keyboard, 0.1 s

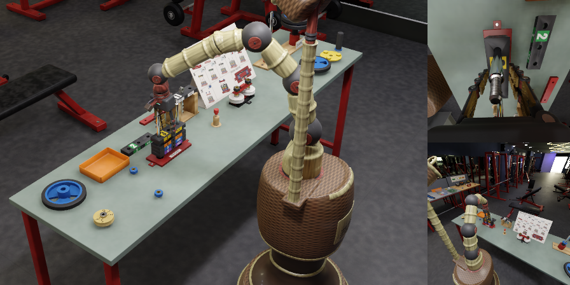R -181 1340 2033, 8 99 10, -80 0 59, 49. Base. Camera 1463, 1 57 82, 100 -1 0

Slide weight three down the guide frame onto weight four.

> d1 f5 x11
